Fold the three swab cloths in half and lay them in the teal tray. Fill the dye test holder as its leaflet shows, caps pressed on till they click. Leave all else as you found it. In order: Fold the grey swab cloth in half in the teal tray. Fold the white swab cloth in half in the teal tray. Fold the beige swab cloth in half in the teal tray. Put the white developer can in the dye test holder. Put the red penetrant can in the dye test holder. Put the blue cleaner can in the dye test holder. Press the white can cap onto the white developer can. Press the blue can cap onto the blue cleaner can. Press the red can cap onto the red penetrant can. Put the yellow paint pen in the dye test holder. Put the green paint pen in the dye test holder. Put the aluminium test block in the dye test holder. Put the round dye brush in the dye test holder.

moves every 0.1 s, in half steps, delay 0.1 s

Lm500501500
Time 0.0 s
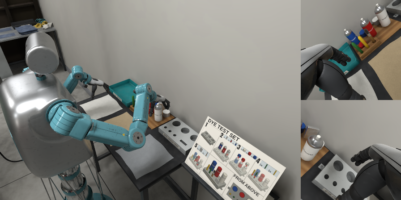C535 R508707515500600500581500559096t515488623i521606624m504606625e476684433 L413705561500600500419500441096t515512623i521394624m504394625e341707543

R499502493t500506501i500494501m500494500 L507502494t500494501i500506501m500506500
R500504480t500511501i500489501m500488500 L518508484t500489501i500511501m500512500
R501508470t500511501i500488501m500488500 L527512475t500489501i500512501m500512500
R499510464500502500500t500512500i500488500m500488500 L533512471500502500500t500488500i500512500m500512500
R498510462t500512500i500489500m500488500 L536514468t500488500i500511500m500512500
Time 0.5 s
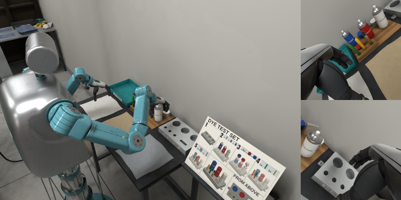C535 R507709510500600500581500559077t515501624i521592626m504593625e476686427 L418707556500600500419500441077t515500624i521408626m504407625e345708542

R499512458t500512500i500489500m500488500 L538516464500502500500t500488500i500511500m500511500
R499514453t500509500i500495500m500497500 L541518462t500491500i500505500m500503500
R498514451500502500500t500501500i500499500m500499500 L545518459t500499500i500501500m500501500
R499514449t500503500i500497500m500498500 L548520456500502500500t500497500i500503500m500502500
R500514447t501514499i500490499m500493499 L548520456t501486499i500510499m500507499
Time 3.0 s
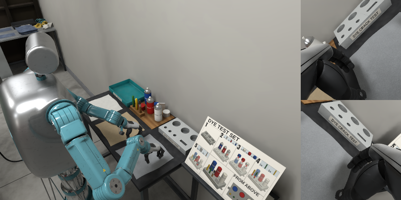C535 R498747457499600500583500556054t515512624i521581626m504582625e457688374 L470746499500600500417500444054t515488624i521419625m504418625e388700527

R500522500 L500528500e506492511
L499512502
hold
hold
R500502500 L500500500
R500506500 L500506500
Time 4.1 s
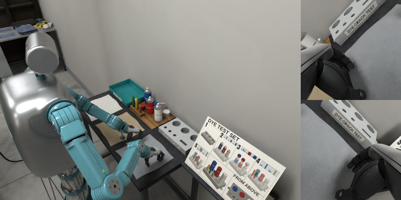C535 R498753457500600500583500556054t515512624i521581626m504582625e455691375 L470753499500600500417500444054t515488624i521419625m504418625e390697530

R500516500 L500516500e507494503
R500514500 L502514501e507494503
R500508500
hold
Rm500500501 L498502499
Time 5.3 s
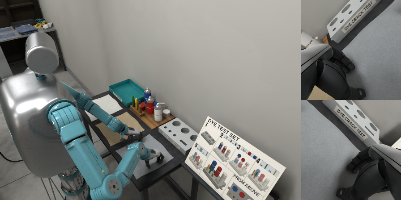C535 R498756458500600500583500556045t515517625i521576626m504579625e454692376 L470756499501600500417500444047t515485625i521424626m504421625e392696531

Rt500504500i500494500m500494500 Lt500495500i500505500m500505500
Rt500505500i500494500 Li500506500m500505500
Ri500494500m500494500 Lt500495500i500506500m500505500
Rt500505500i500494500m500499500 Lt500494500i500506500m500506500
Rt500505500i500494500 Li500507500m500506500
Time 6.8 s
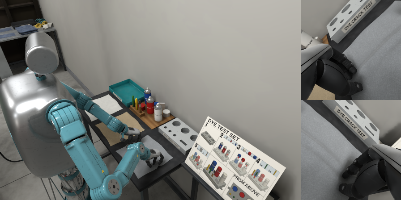C535 R498756458500600500583500556022t515526624i521550625m504576626e454692376 L470756499500600500417500445019t515471626i521434626m504440626e392696531

Rt502524493i498487494m500490498 Lm500506499
Rt503532487i498483490m500487496 Lt501492498i500504499m500503498
Rt503526489i498484492m500488497 Lt502480494i499511497m500506497
Lt503471489i499518494m501508496
Ri497482490m500496499 Lt503473488i499519493m501508496
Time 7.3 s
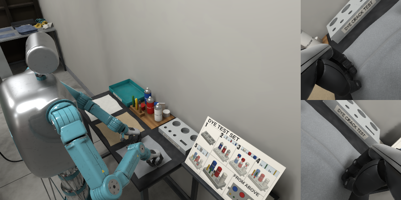C535 R497757457500600500583500556000t512541621i521545624m504563622e454692376 L470756499500600500417500445002t517460622i521440624m504446624e392696531

Rt503493504i501502501m500504503 Lm501508496
Rt504497503m500501503 Lt501480490i500515494
Rt504498504 Lt501480490
Rt504502501m500498501 Lt501479490i499516494m500508497
R500500500t503503501m500497501 L500500500
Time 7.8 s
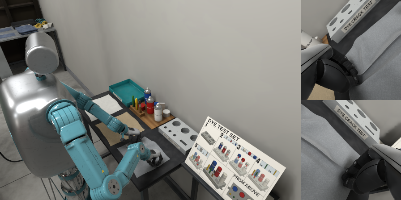C535 R498756457500600500583500556000t512540624i521547625m504562625e454692376 L470756499500600500417500444000t518455621i522442624m505450623e392696531

Rt503505501m500496501 Lt501479489i498517493
Rm500495500 Lt501479489i499518492m500506497
Rt503506500m500494500 Lt501483491i499518492m500505498
Rm500493499
Rm500494499
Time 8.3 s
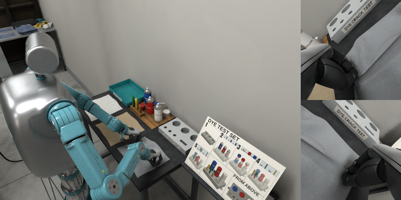C535 R498756458500600500583500556000t512543625i522549625m504558626e454692376 L470756499500600500417500445000t518449619i520442624m505455621e392696531

Rt504513496i498492497m500496498 Li500519492
Rt505524491i497486494m501493496 Lt502484491
Rt504515495i499494497m501499498 L498504504t500492497i501513496m500496502
R499506497t503484503i501521505m500518503 L498506504t499518506i501487503m499472507
R500506500t502455501i501549504m500540501 L498508504t497549507i501463502m499446505
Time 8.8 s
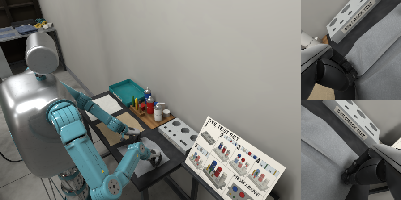C535 R498756457500600500583500556000t512546625i523545624m504559626e454692376 L470756499501600500417500445000t518449620i520441625m505454622e392696531

R502508501t503447499i501553501m500545500 Lt497555505i500460501m500445502
Rt504444495i499548496m500542497 L502510505t499548498i501455495m500453497
Rt502448489i496538492m500524496 Lt499544492i501474493m501470494
Rt502461487i495532488m500508498 Lt499538489i500489496m500493498
R500508496t500479490i496530487m500498500 Lt499528489i500500501m500503501
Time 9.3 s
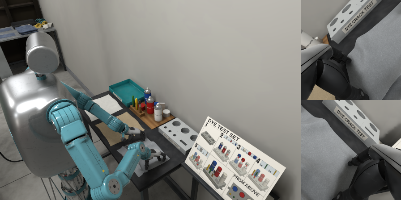C535 R497757458500600500583500556096t517482621i521600626m504611624e454692376 L470757499500600500417500444096t516509624i521391623m504388624e392696531

Rt498504502i499511495m500495501 Lt499516492
Rt497511505i502492504m500495502 Lt500497502m500506502
Rt498514506i503487506m500495501 Lt500487507i500502501m500506502
Rt499509503i502489505m500495501 Lt500485507m500506501
Ri501494503m500494502 Lt500489504i500501500m500507501
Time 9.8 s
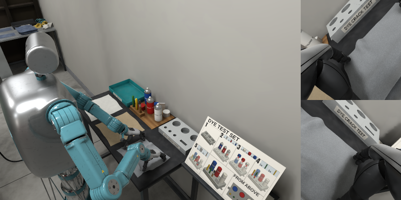C535 R498757458500600500583499556096t515485622i521609623m504609624e454692376 L470757499501600500417501444096t516520620i521394624m504390625e392696531

Lt500493502
Rm499493502 Lt500495502m500507501
Lt500496501
Rm499492501 Lt500496501
hold
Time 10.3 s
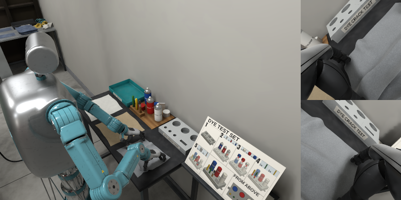C535 R498757458501600501583499556096t515488623i521604625m504608625e454692376 L470757499501600500417501445096t515512623i521395624m504393625e392696531

Rm500492501 Lt500497501
Lm500506502
hold
Rm500493501
hold
Lt500498500m500505501
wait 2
Lt500498500
Rm500493502
Lt500498500
Lt500498500
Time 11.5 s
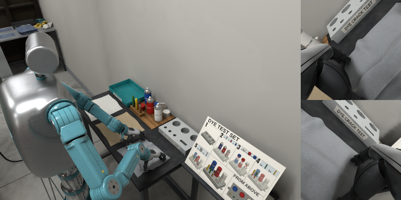C535 R498757458501600501583499556096t515488623i521604625m504606625e454692376 L470757499501600500417501445096t515509623i521395624m504394626e392696531

hold
hold
Lt500498500
Lm500504500
Lt500499501
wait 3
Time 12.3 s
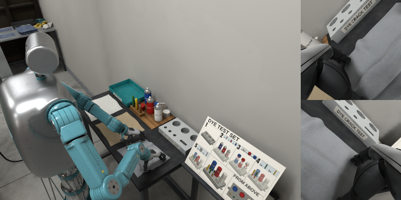C535 R498757458501600501583499556096t515488623i521604625m504606626e454692376 L470757499501600500417500445096t516507624i521395624m504395625e392696531

hold
Lt500501499m500503501
Rm501494500
hold
hold
Rm500495501 Lm500502501
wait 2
Rm500495501
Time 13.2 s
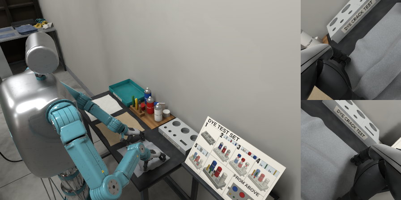C535 R498757458501600501583499556096t515488623i521604625m504606625e454692376 L470757499501600500417501444096t516507623i521395624m504394626e392696531

hold
hold
Rm500496501 Lt501500500
Lm501502501
Lm501501501
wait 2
Lt499504500
Lt499505500m500501500
Rm500496501
Rm499496501
Rm499496502
Lt500501499
Lt500502499
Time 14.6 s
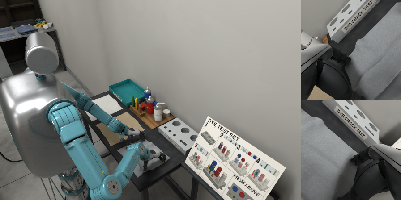C535 R498757458501600501583499556096t515488623i521604625m504606626e454692376 L470757499501600500417501444096t515511623i521395624m504394625e392696531

Rm500496501
Lt500501500m500501500
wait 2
Rm500497500 Lt500499501
hold
Lm500500501
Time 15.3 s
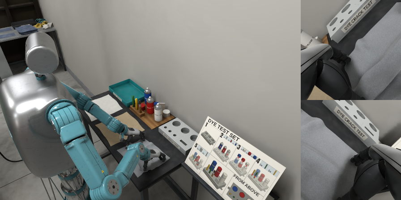C535 R498757458501600501583499556096t515488623i521604625m504606626e454692376 L470757499501600500417501444096t515513623i521395624m504394625e392696531

hold
hold
hold
Rm501497501
hold
hold
Rm500497501
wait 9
Lt500501499
hold
hold
